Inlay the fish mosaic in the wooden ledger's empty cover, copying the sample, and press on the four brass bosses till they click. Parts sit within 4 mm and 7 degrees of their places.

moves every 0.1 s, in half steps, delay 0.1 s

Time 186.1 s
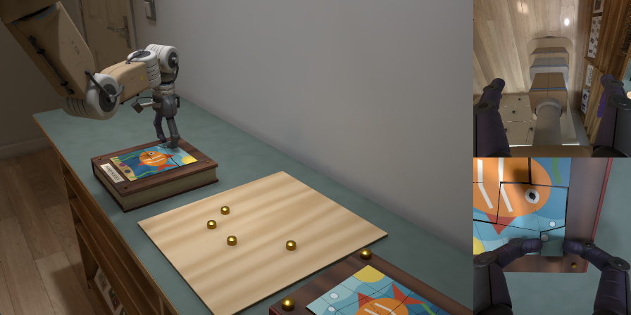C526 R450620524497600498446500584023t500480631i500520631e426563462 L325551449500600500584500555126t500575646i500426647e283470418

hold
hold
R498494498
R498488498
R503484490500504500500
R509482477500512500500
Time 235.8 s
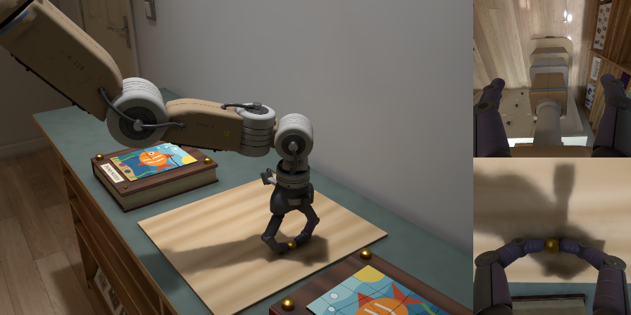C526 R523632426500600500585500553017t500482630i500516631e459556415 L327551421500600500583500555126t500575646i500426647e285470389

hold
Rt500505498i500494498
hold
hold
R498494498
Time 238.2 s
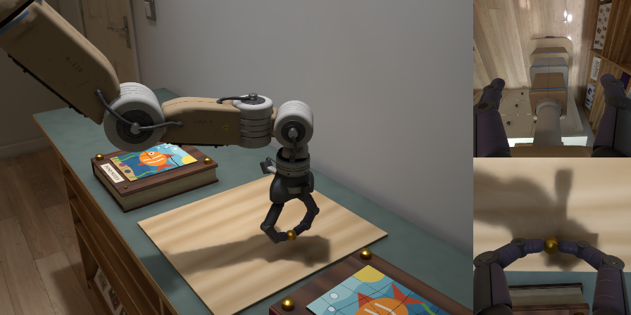C526 R522626426500600500584500554015t500483630i500514630e457558414 L327551421500600500583500555126t500575646i500426647e285470389

R445492523
R433490529
R426488534
R424486536
R424484534
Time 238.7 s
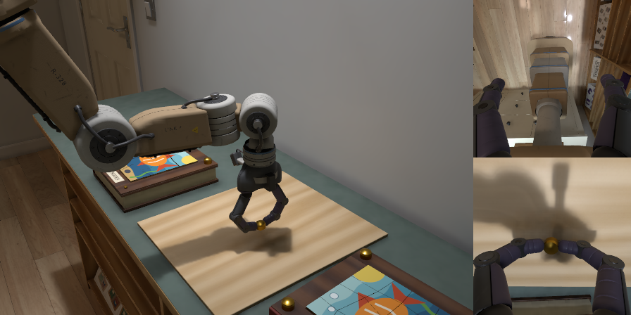C526 R506624434501600500584499553015t500483630i500514630e444565411 L327551421500600500583500555126t500575646i500426647e285470389

R422480534
R423480532500500502500
R424480534
R426482534
R424482534
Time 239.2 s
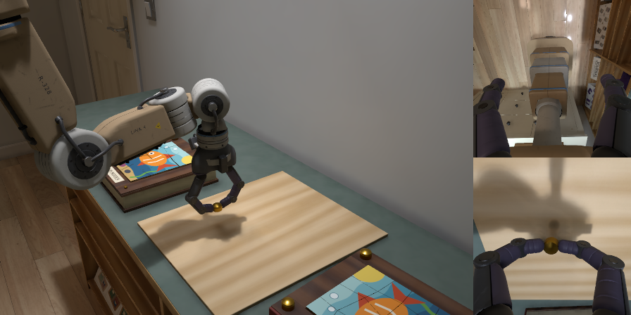C526 R483619446501600500584499554015t500483630i500514630e434570402 L327551421500600500583500555126t500575646i500426647e285470389

R424482534
R422484534
R424486534
R424490536e504498503
R424494536500500502500
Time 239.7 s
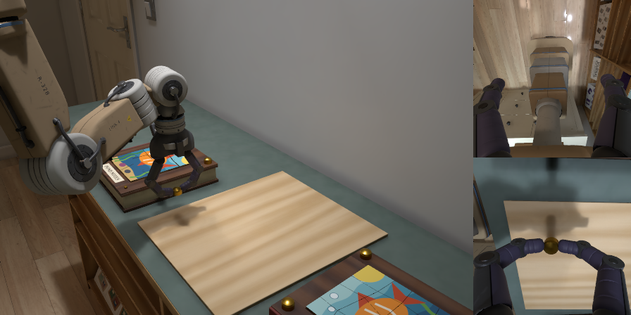C526 R464616455501600500584500554015t500483630i500514630e432570399 L327551421500600500583500555126t500575646i500426647e285470389

R424496534
R424496534
R431496531
R439496528
R452496522
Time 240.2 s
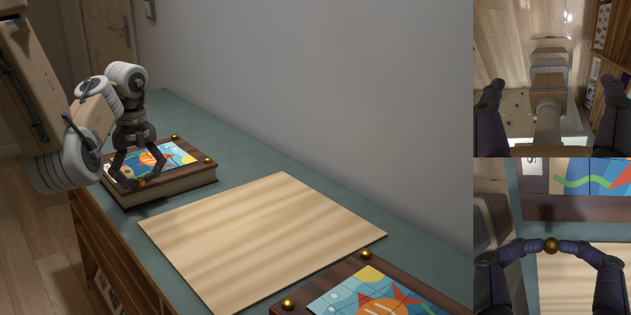C526 R441615466500600499584500554015t500483630i500514630e432570403 L327551421500600500584500555126t500575646i500426647e285470389

R466496515
R479496509
R488496504
hold
hold
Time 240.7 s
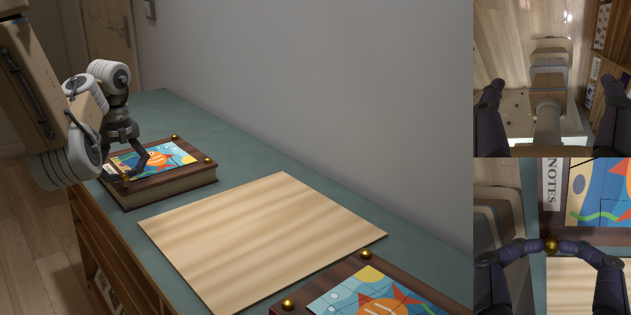C526 R434615469500600500584500554015t500483630i500514630e432570406 L327551421500600500584500555126t500575646i500426647e285470389

hold
R499508496
R499518496
R499514496
R498508498
R498504498
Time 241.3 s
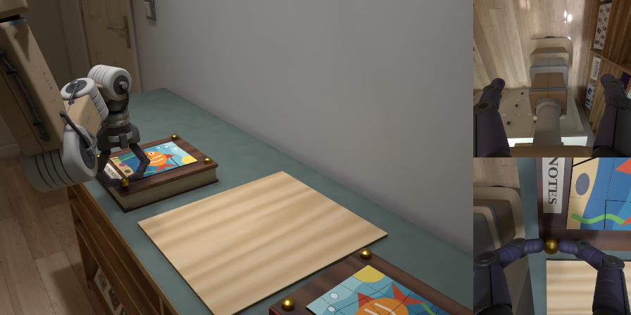C526 R434618469500600500584500554015t500483630i500514630e430571405 L327551421500600500583500555126t500575646i500426647e285470389

R500502498
R500502498
R499502496
R499500496
R499500496
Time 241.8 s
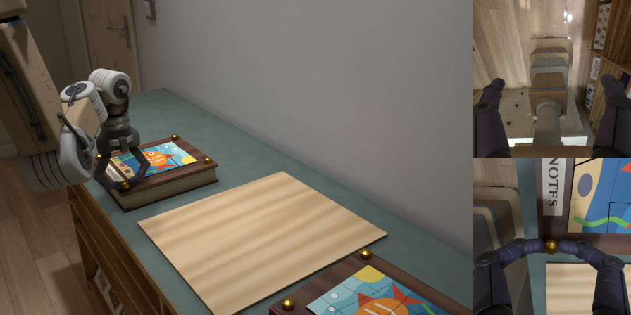C526 R434620469500600500584500554015t500483630i500514630e428571405 L327551421500600500583500555126t500575646i500426647e285470389

hold
hold
R500498498
hold
hold
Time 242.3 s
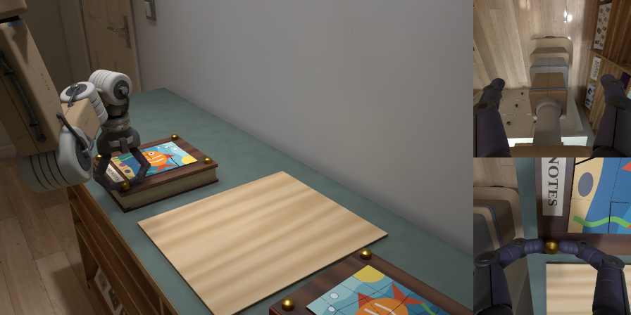C526 R434621469500600500584500554015t500483629i500514630e428571405 L327551421500600500583500555126t500575646i500426647e285470389

Rt500503498i500496498
Rt500501500i500498500
Rt500499500i500501500
Rt500497500i500503500
Rt500496500i500503499
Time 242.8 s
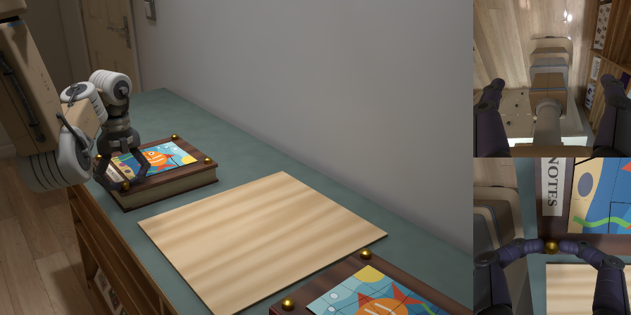C526 R434621469500600500584500554017t500482630i500516631e428571405 L327551421500600500583500555126t500575646i500426647e285470389

hold
Rt500499500i500503500
hold
R499496496
R499488496
R499480496
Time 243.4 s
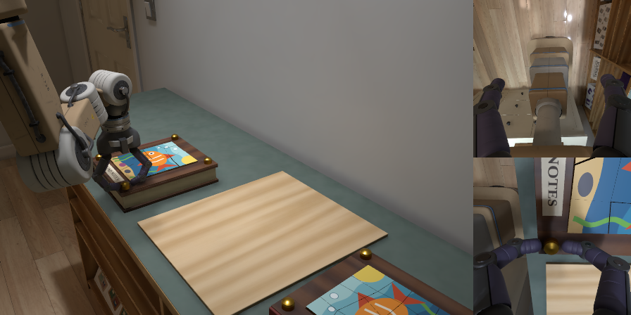C526 R434621469500600500584500554024t500479630i500520630e428571405 L327551421500600500584500555126t500575646i500426647e285470389

R499476496
R499476494
R499484494
hold
hold
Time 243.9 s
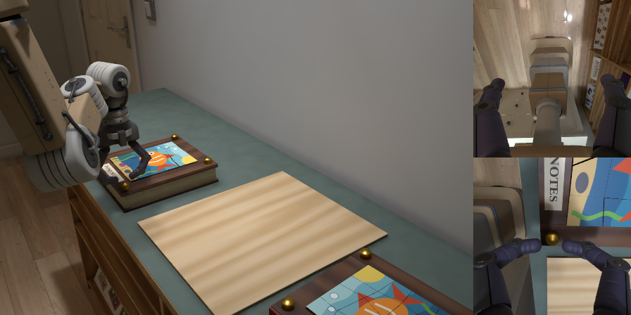C526 R434616469500600500584500554024t500479629i500520630e431570405 L327551421500600500583500555126t500575646i500426647e285470389

Rt500506500i500495500
hold
Ri500495500
Rt500503500i500495500
Ri500495500
Rt500502500i500495500
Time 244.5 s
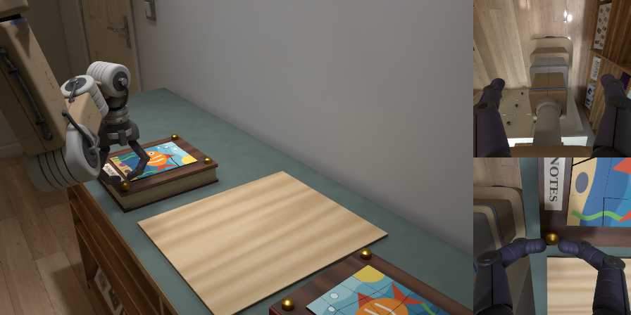C526 R434616469500600500584500554012t500485630i500514630e431570405 L327551421500600500583500555126t500575646i500426647e285470389

Rt500503500i500495500
Rt500504500i500495500
Rt500504500i500495500
Rt500504500i500496500
R500498498t500504500i500497500
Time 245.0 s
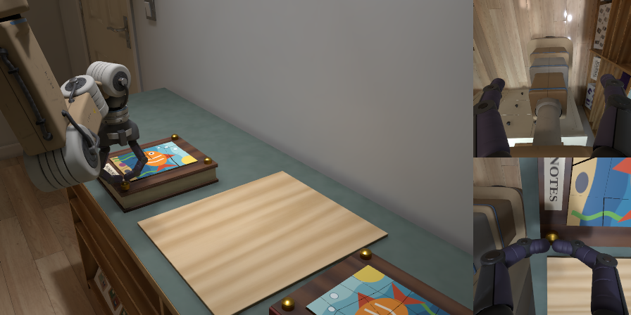C526 R434616469500600500584500554000t500490630i500506631e431570405 L327551421500600500583500555126t500575646i500426647e285470389

R500502498t500504500
R500506498t500500499i500498499
R499506496t500501498i500495497
R499506496
R499510496t500507496i500488493
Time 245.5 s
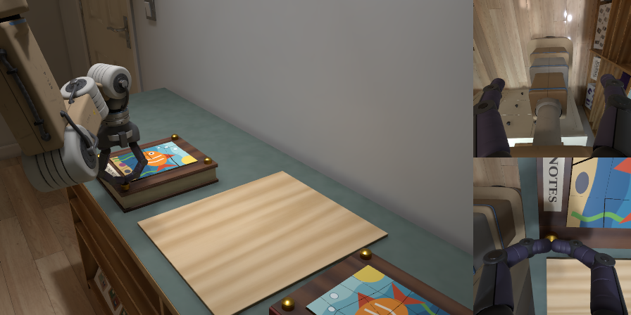C526 R434617469500600500584500554000t500492629i500505630e430570405 L327551421500600500583500555126t500575646i500426647e285470389

R498512496t500512493i500481488
R497512494t500514492i500478485
R497514494500500500500
hold
hold
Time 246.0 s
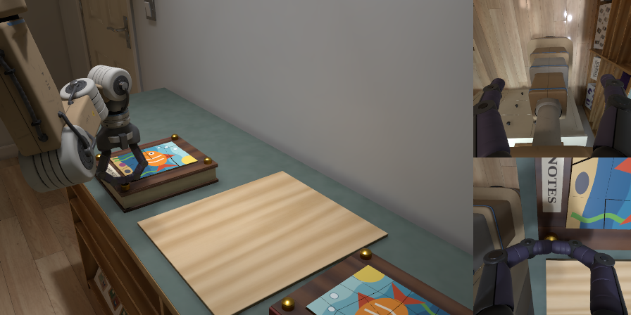C526 R434618469500600501584500554000t500494627i500505628e429571405 L327551420500600500583500555126t500575646i500426647e285470389

R497504494
R497494494
R497486494
R497480494
R499484496t500513491
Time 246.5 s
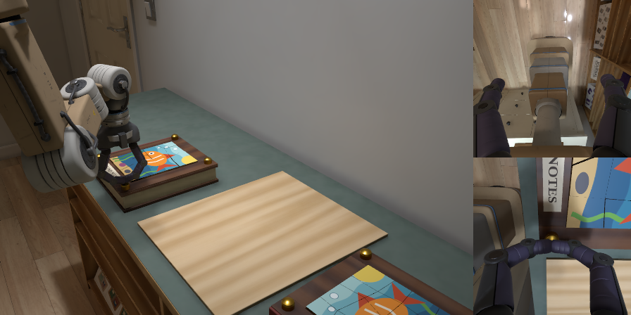C526 R434617469500600500584500554000t500494629i500504629e430570405 L327551421500600500583500555126t500575646i500426647e285470389

hold
hold
R500496498
R500496500t500512491
R495494509500498500500t500504495i500490491
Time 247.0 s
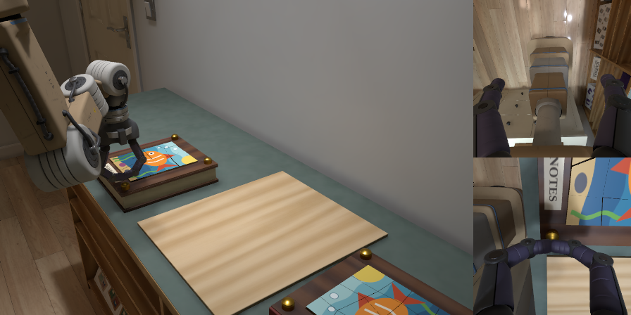C526 R434615469500600500584500553000t500494629i500504629e431570405 L327551421500600500583500555126t500575646i500426647e285470389

R491494521500496500500t500488501i500512499
R487490538500494500500t500476501i500526501
R481482555500492500500t500479501i500525503
R476476568500490500500t500485501i500520502
R473474574502488500500
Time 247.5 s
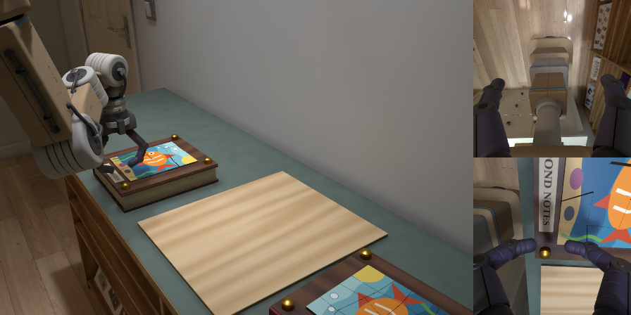C526 R431613479500600499581500558037t500471629i500525630e430569414 L327551421500600500583500555126t500575646i500426647e285470389

R470472579502486500500i500504500
R472470578502486500500
R474464578502488500500t500501500
R473458576502488502500
R475458570502488502500i500499500
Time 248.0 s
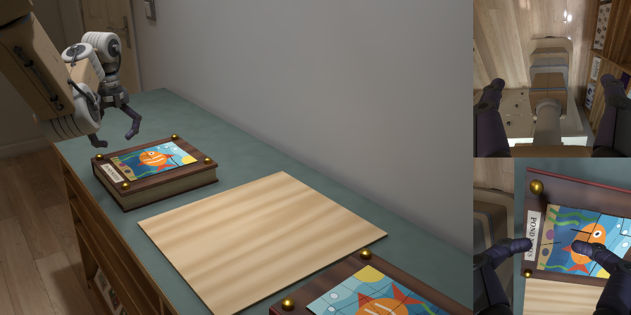C526 R423606502501600499574500568047t500468630i500532630e424563435 L327551421500600500584500555126t500575646i500426647e285470389

R478458561502490500500
R482464547502492500500
R488472532
R492480519502496500500
R495488509
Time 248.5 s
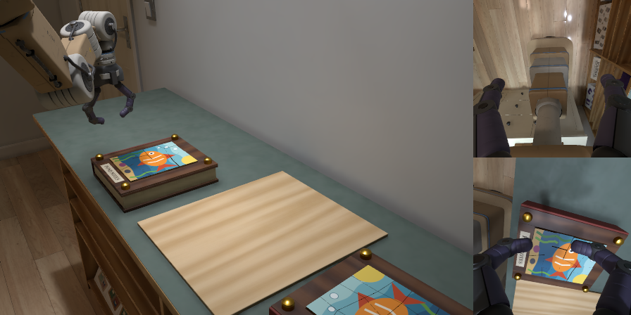C526 R418597516500600500569500573046t500468630i500531630e419553450 L327551421500600500584500555126t500575646i500426647e285470389

hold
hold
R499496496
hold
hold
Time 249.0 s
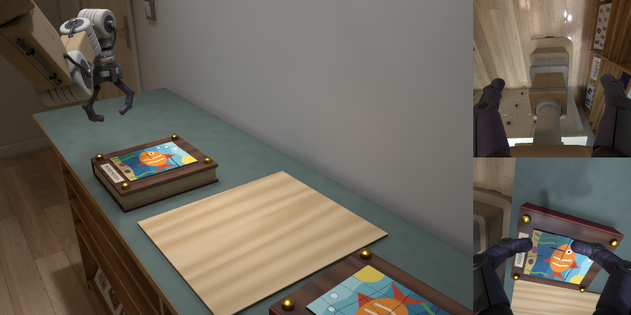C526 R418597517501600500568500574046t500468630i500531630e418551451 L327551421500600500583500555126t500575646i500426647e285470389

hold
hold
hold
hold
hold
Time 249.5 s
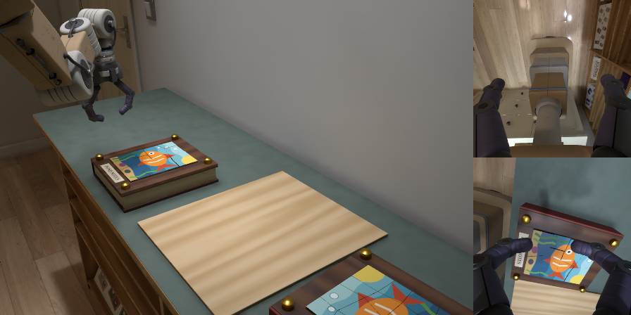C526 R418597517500600500568500574046t500468630i500531630e418551451 L327551421500600500583500555126t500575646i500426647e285470389

done
